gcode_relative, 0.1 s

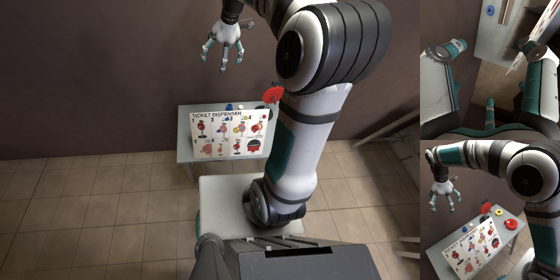R 635 103 498, 12 12 -98, -81 59 -3, 134, tips 0 -75 146, 71 -23 147, 44 60 147, -44 61 147, -71 -23 147. Base. Camera 7 184 935, 47 -3 -88, -6 -100 0

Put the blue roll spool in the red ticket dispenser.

G91 G1 X0.2 Y0.1 Z-10.0 A0.0 B0.0 C0.0 S133.5
